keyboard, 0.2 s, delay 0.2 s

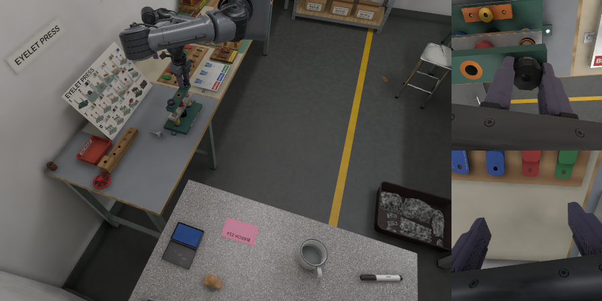R -423 984 1368, 0 100 0, -12 0 -99, 94. L -238 934 1044, 1 100 0, 58 0 81, 31. Base. Camera 1919, -3 83 56, 100 4 0

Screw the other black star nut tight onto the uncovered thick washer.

L> x9
